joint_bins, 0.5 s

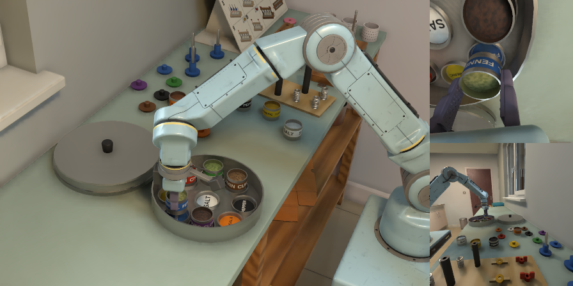R joints -18 38 20 91 -32 63 6, 531 286 65, 0 0 -100, -34 94 0, 47. Torso joints 431. Camera 77 1107 920, 33 -73 -59, -89 -44 5

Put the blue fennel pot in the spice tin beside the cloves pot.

127 134 126 132 129 116 134 134 128
